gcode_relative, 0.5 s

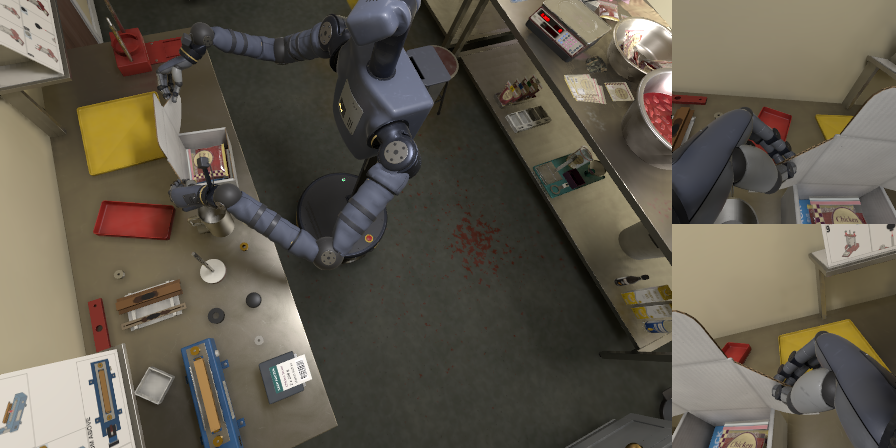R 617 -295 1096, 29 71 -65, 92 -38 0, 0, tips 15 40 124, 20 53 125, 4 53 125, -12 52 122, -29 50 109. L 658 15 1096, 9 -75 -65, -99 -12 1, 0, tips 15 -38 124, 21 -52 125, 5 -51 124, -12 -49 123, -28 -49 109. Base. Camera 493 570 2062, -22 -27 -94, -92 36 11

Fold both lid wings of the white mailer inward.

T1 G91 G1 X-22.2 Y29.7 Z0.3 A-0.1 B0.0 C-18.2 S0.5
T1 M100 (middle) -0.2 1.0 0.4
T2 G91 G1 X-28.9 Y-22.8 Z0.5 A0.1 B-0.3 C18.1 S0.2
T2 M100 (ring) -0.3 -1.2 -0.3
